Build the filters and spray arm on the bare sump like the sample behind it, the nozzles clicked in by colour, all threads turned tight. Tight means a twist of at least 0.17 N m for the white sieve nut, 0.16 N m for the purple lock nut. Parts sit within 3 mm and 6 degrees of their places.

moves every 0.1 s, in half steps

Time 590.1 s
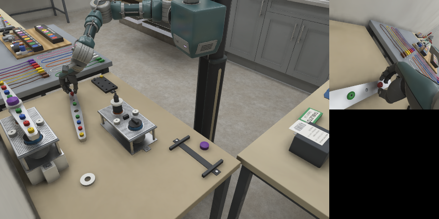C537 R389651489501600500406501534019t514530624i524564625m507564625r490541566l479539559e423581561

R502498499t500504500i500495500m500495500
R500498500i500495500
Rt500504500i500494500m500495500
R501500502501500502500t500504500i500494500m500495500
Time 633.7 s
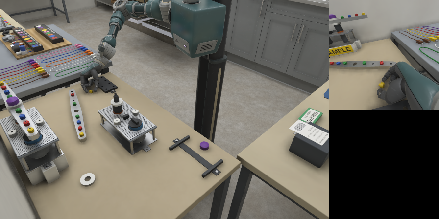C537 R407658502517571432403501477013t515527624i515567626m506544574r490540566l479539559e441594615

hold
hold
R500500500500494500500
R497502500500488500500
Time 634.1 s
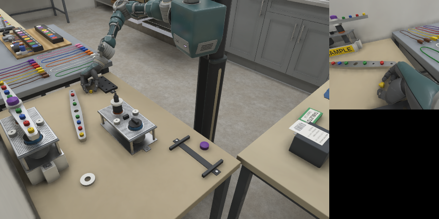C537 R407658502519571432403501474013t515527624i515567626m506544574r490540566l479539559e441593615

R496502501500486500500
R497502500500486500500
R500500500
Ri500501500
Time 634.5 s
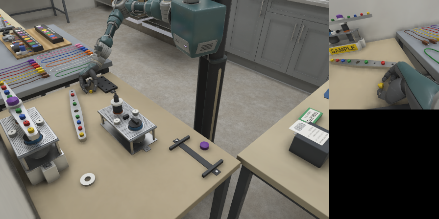C537 R406658502524571434406501467013t515527624i515566625m506544574r490540566l479539559e440591614

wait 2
R506500501
R506502501
hold
Ri499500500
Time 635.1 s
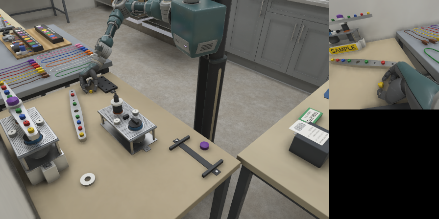C537 R406658502524571434406501467013t515527624i515567626m506544574r490540566l479539559e440591614

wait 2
Rt500505500i500495500
hold
Ri500494500
Rt499504500i500494500
